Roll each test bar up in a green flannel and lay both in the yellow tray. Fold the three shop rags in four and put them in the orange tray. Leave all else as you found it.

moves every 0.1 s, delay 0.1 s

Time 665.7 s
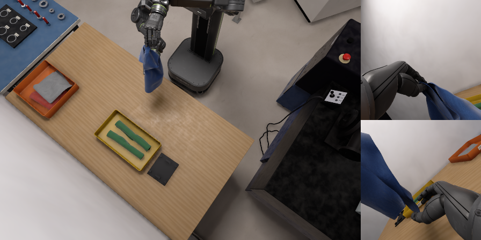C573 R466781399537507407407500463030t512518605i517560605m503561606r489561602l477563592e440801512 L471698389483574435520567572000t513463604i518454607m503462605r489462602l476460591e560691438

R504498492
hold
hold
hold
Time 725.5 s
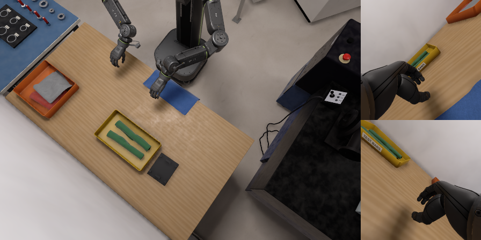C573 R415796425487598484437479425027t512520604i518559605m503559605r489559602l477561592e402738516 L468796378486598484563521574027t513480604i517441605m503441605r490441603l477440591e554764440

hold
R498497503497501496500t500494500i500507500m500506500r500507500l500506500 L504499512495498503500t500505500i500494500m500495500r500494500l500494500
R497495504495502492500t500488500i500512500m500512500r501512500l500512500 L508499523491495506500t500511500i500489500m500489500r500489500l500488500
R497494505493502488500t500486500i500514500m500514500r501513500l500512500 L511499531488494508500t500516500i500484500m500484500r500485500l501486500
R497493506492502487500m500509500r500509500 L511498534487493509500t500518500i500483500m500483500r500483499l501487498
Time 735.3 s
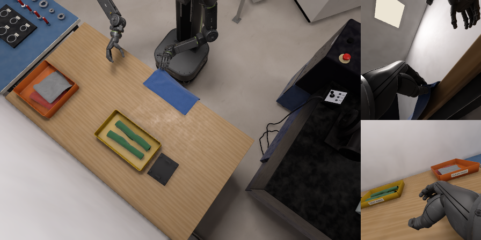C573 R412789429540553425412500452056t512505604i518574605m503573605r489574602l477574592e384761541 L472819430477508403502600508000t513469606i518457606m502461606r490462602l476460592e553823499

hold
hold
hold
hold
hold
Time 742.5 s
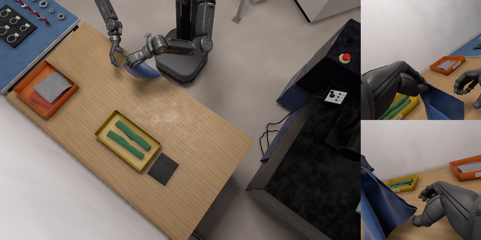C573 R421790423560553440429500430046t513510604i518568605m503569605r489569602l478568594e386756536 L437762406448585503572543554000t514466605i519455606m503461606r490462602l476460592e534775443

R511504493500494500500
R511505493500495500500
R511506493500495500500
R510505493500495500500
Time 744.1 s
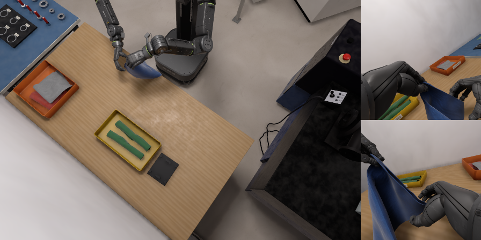C573 R426793419566553446437500423046t513510604i518568605m503569605r489569602l478568593e389755531 L437762406448585503572543554000t514466605i519455606m503461606r490462602l476460592e534775443

Rt500505500i500495500r500495500l499503498
Rt500505500i500495500m500495500r500495500l499502498
Rt500504500i500495500m500495500r500495500
Rt500504500i500495500m500495500r500495500
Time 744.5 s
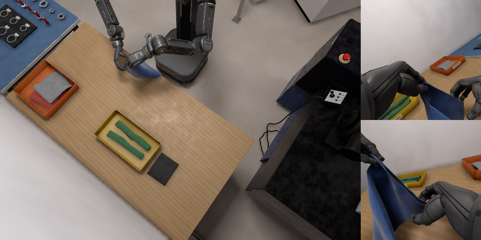C573 R426793419566553446437500423035t513515604i518563605m503564605r489564602l478569593e389755531 L437762406448585503572543554000t514466605i519455606m503461606r490462602l476460592e534775443

Rt500504500i500495500m500495500r500495500l500498499
Rt500504500i500495500m500495500r500495500l500495500
Rt500504500i500495500m500495500r500495500l500494500
Rt500504500i500495500m500495500r500495500l500494500
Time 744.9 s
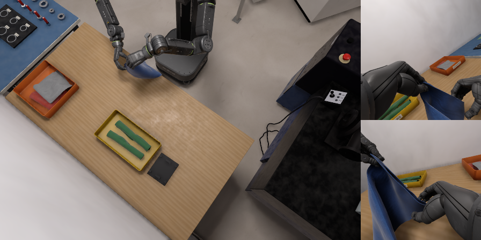C573 R426792419566553446437500423023t513520604i518556605m504556605r489557602l477567591e389755531 L437762406448585503572543554000t514466605i519455606m503461606r490462602l476460592e534775443

Rt500504500i500495500m500495500r500495500l500494500
Rt500504500i500494500m500495500r500495500l500494500
Rt500504500i500494500m500495500r500495500l500495500
Rt500504500i500494500m500495500r500495500l500495500
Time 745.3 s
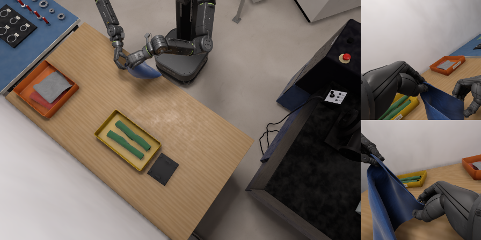C573 R426793419566553446437500423012t513525605i518549606m504550605r489551602l477559591e389755531 L437762406448585503572543554000t514466605i519455606m503461606r490462602l476460592e534775443

Rt499505500i500494500m500495500r500495500l500495500
Rt499505500i500494499m500495500r500494500l500495500
Rt500505500i500493498m500495500r500494500l500495500
Rt500505500m500495500r500494500l500495500
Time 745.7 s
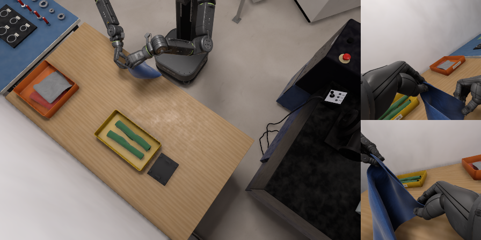C573 R426793419566553446437500423001t512530605i518543606m504544605r489544603l477553591e389755531 L437762406448585503572543554000t514466605i519455606m503461606r490462602l476460592e534775443

Rt500506500m500495500r500495500l500495500
Rt500507500m500495500l500495500
Rt500507499i499499500m500498499l500494500
Rt502521492i499491496m501493496l501492500
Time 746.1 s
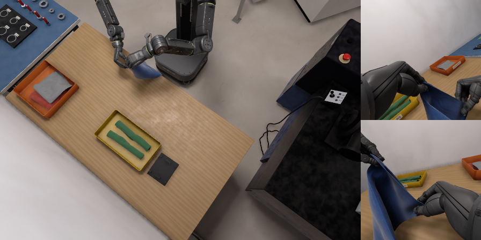C573 R426792419566553446437500423000t512531606i518542605m503541607r489539603l476548592e389755531 L437762406448585503572543554000t514466605i519455606m503461606r490462602l476460592e534775443

Rt504534482i498482491m501489493
Rt506542473i497477488m501486492
Rl500499500
Rt506540474i497478488
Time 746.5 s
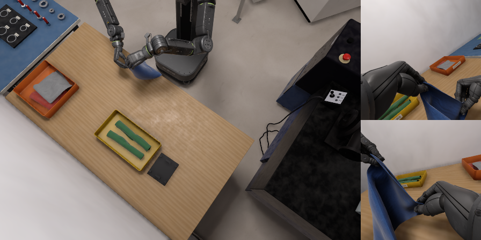C573 R426792419566553446437500423000t513533605i518542605m504542606r489538603l477540592e389755531 L437762406448585503572543554000t514466605i519455606m503461606r490462602l476460592e534775443

hold
Rm501486492
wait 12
R498491505500500502500 L500493504
R495484508500500504500 L500487507
R492476511500499506500 L499481509
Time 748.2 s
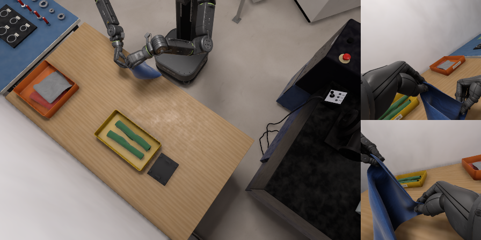C573 R426792419565553446437500423000t513534605i518541605m503541606r489538603l477540592e389754531 L437762406448585503572542554000t514466605i519455606m503461606r490462602l476460592e534775443

R491473512500499508500 L499479510500499500500e497490497
R490469513500499509500e495465510 L499477511e496487496
R489467514501500509500 L498475512499499501500
R488464516501500510500 L498474513499499501500
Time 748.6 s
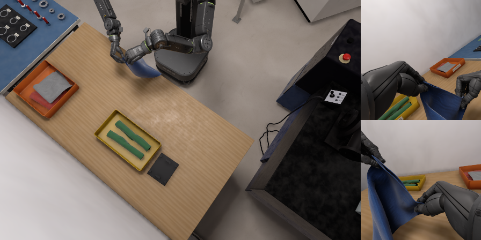C573 R422782423560560447437493422000t513534605i518541605m503541606r489538603l477540592e386742535 L436754409447585503572543555000t514466605i519455606m503461606r490462602l476460592e533770441

R488463517501499511500 L498473514
R487462517501499511500 L497472515500498500500
R488460517501499511500e503460516 L497472516
R487460518501499512500e504460517 L497472516500498501500e494481496
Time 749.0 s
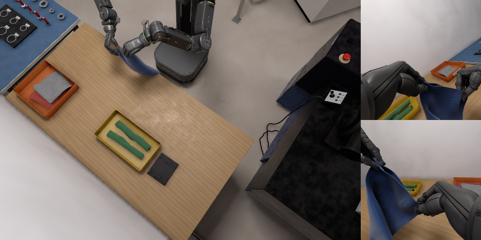C573 R417770428552567448439486422000t513534605i518541605m503541606r489538603l477540592e385729541 L435745414447585501571543556000t514466605i519455606m503461606r490462602l476460592e530766440

R487459518501499513500e506462518 L497472516e498476496
R487459518501499513500e506466519 L497473517499498501500e501473496
R487460518501499513500e507469519 L496474517e500473496
R487461519501499513500e507472519 L496476518e497476498
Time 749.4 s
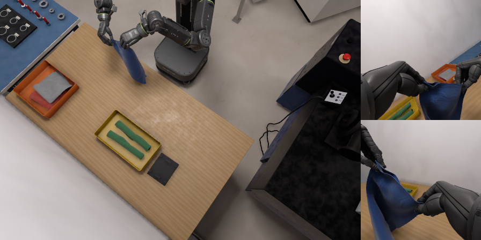C573 R412757434543574448442479421000t513534605i518541605m503541606r489538603l477540592e386720547 L434737418446584500569544557000t514466605i519455606m503461606r490462602l476460592e530759439

R487462518501499513500 L496477518500499501500e496478499
R487463518501500514500 L495478518500498501500e497477499
R488464518501500513500e504488512 L495479518499498501500e500474500
R489466518501499513500e505488517 L495482518e500475500
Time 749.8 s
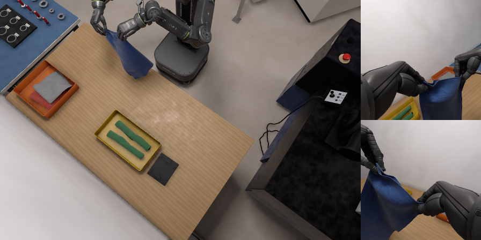C573 R406743440530581450447470421000t513534605i518541605m503541606r489538603l477540592e389709556 L431728425446584498567545558000t514466605i519455606m503461606r490462602l476460592e530749438

R489468517501499513500e505488516 L495483518499498501500e498478501
R489469517500499513500e505488515 L495485518e497480502
R489471516500499512500e504490514 L495486518e497480502
R490473515501499512500e503492512 L495488517500499500500e496482502
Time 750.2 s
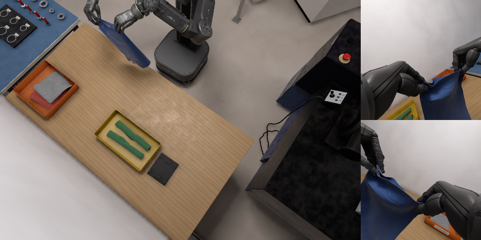C573 R402732446517585450453463420000t513534605i518542605m503541606r489538603l477540592e390705562 L429722431445583496566546559000t514466605i519455606m503461606r490462602l476460592e529741439

R491475514501500511500 L495489516500499500500e497481503
R492477514501500511500 L496490515500498500500e497484503
R492478513500500510500 L496491514e497485503
R493479512500499510500 L496492514499499501500e497486503
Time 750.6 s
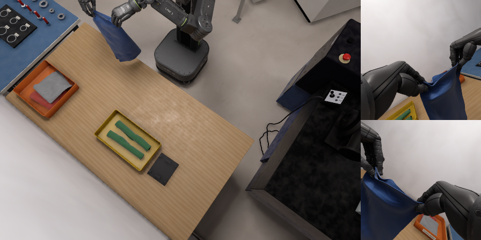C573 R398724451506587451459458419000t513534605i518542605m503541606r489538603l477540592e391703566 L427719436445583495565546560000t514466605i519455606m503461606r490462602l476460592e528735440

R494482511500499509500 L496493513499499501500e498487503
R495484510501500508500 L497494511e498488503
R495486509501500507500 L498495509500499500500e498489503
R497490506 L499496506e499492502
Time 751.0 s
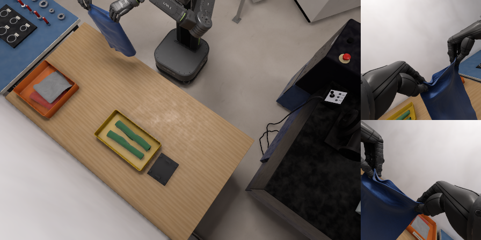C573 R395717454497587452464454419000t513535605i518542605m503541606r489538603l477540592e392701569 L425716440444583494564547561000t514466605i519455606m503461606r490462602l476460592e527730441

hold
hold
hold
hold
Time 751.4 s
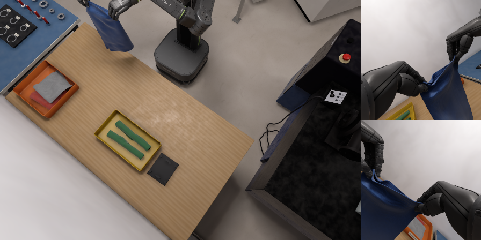C573 R394716455495588452465453419000t513535605i518542605m503541606r489538603l477540592e392701569 L425716441444583494564547561000t514466605i519455606m503461606r490462602l476460592e527729441

hold
hold
hold
hold
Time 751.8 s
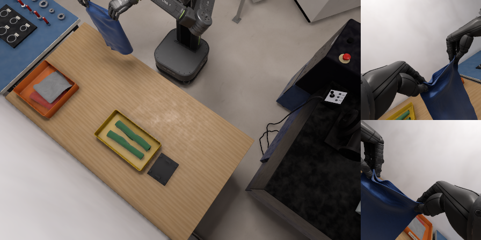C573 R394716455495588452465453419000t513535605i518542605m503541606r489538603l477540592e392701569 L425716441444583494564547561000t514466605i519455606m503461606r490462602l476460592e527729441

hold
hold
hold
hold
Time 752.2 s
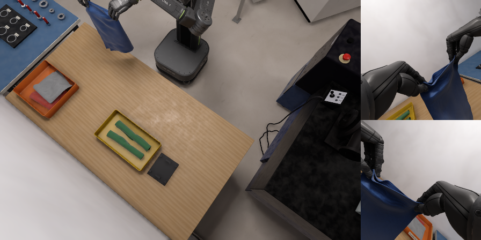C573 R394716455495588452465453419000t513535605i518542605m503541606r489538603l477540592e392701569 L425716441444583494564547561000t514466605i519455606m503461606r490462602l476460592e527729441

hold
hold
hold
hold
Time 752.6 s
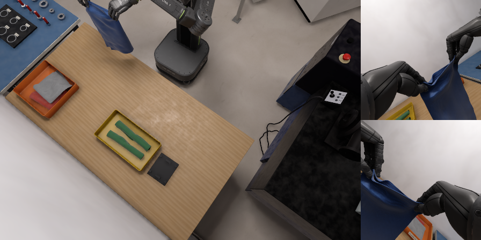C573 R394716455495588452465453419000t513535605i518542605m503541606r489538603l477540592e392701569 L425716441444583494564547561000t514466605i519455606m503461606r490462602l476460592e527729441

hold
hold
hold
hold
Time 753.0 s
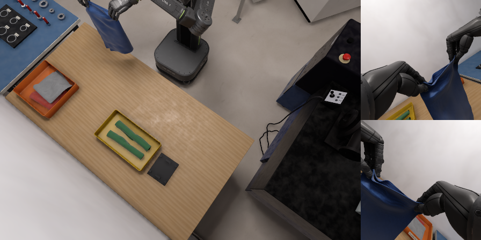C573 R394716455495588452465453419000t513535605i518542605m503541606r489538603l477540592e392701569 L425716441444583494564547561000t514466605i519455606m503461606r490462602l476460592e527729441

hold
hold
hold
B501500499
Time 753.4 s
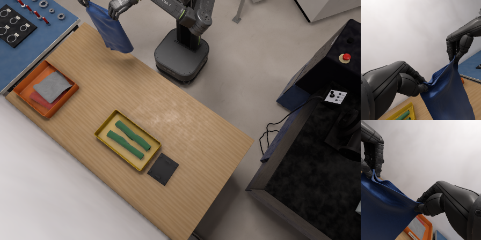C573 R394716455495588452465453419000t513535605i518542605m503541606r489538603l477540592e392701569 L425716441444583494564547561000t514466605i519455606m503461606r490462602l476460592e527729441

B506499498
B513498496
B521497493
B528496491
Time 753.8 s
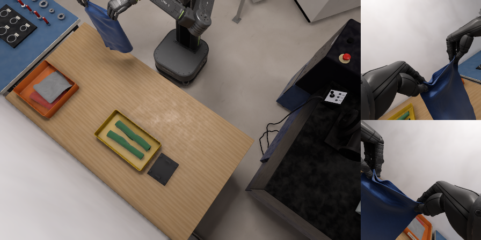C573 R392715454494587452465453419000t513535605i518542605m503541606r489538603l477540592e389701566 L421715440444583494564547561000t514466605i519455606m503461606r490462602l476460592e522729437

B534495489
L501500500 B540494487
B545493485
B549492483
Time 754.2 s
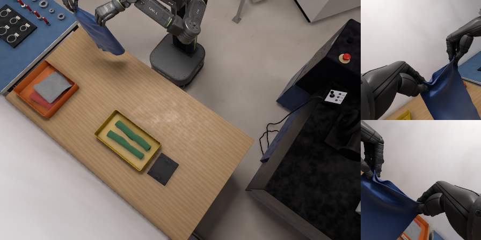C573 R377716446492588452462453420000t513535605i518542605m503541606r489538603l477540592e377701558 L406716431444583497566547558000t514466605i519455606m503461606r490462602l476460592e506729424

B552491482
B554491482
B555491481
B556491481
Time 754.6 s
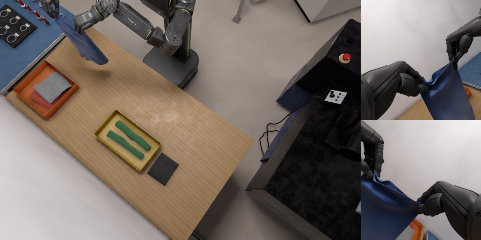C573 R357716437490588453458453422000t513535605i518542605m503541606r489538603l477540592e365701551 L386716421444583499569547555000t514466605i519455606m503461606r490462602l476460592e488729411

B555492482
B553492482
B551492483
B547492484
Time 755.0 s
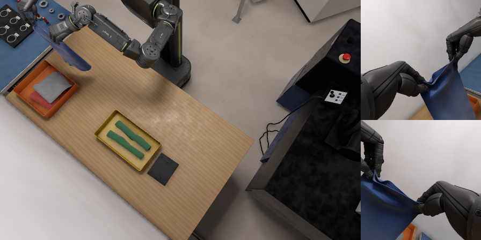C573 R334716428488588453453453425000t513535605i518542605m503541606r489538603l477540592e349701541 L361716410444583503572547551000t514466605i519455606m503461606r490462602l476460592e463729394

B542493486
B537494488
B531496490
B524497492
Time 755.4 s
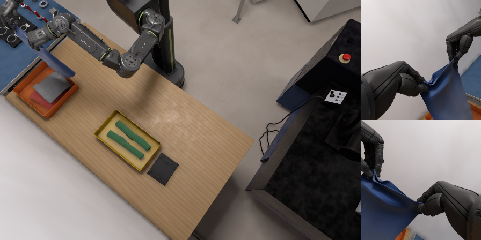C573 R313716421485588454450453427000t513535605i518542605m503541606r489538603l477540592e333701533 L340716402444583505574547548000t514466605i519455606m503461606r490462602l476460592e439729380

B517497494
B510498496
hold
hold
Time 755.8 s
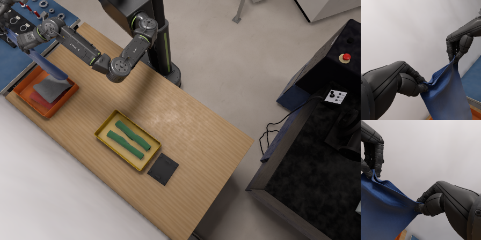C573 R306716420485588454449453428000t513535605i518542605m503541606r489538603l477540592e329701532 L333716400444583506575547546000t514466605i519455606m503461606r490462602l476460592e434729377

hold
hold
hold
hold
